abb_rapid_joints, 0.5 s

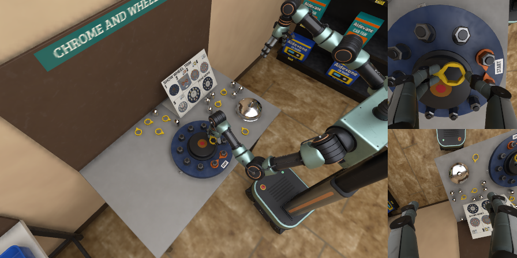R joints 111 -21 4 8 -113 -67, 623 -10 505, 0 0 -100, 0 100 0, 126, tips 0 -75 146, 12 74 147, -12 74 147. L joints 22 34 87 33 -110 -4, 507 444 120, 0 0 -100, -100 5 0, 46, tips 0 32 145, 12 -31 146, -12 -32 146. Torso joints 758. Base. Camera 78 886 1292, 41 -28 -87, -56 -83 0
T_ROB_R: MoveAbsJ [110.9,-20.8,4.1,7.9,-113.5,-67.3], vmax, fine, tool0;
T_ROB_R: g_MoveTo 126.1;
T_ROB_R: Set_thumb [0.0,-74.9,145.6];
T_ROB_R: Set_index [11.5,73.6,146.7];
T_ROB_R: Set_middle [-11.5,73.6,146.7];
T_ROB_L: MoveAbsJ [22.2,34.0,87.2,33.2,-109.6,-4.5], vmax, fine, tool0;
T_ROB_L: g_MoveTo 46.4;
T_ROB_L: Set_thumb [0.0,31.9,145.1];
T_ROB_L: Set_index [11.5,-31.1,146.2];
T_ROB_L: Set_middle [-11.5,-32.2,146.2];
Set_torso [758.3];
Set_base [0.0,0.0,0.0];

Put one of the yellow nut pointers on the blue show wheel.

T_ROB_R: MoveAbsJ [110.8,-20.7,4.1,7.8,-113.5,-67.4], vmax, fine, tool0;
T_ROB_L: MoveAbsJ [11.3,55.4,82.4,54.3,-96.9,17.9], vmax, fine, tool0;
T_ROB_L: g_MoveTo 31.5;
T_ROB_L: Set_thumb [0.0,21.3,142.7];
T_ROB_L: Set_index [11.5,-22.3,144.8];
T_ROB_L: Set_middle [-11.5,-23.3,144.9];
Set_base [0.2,0.1,0.0];
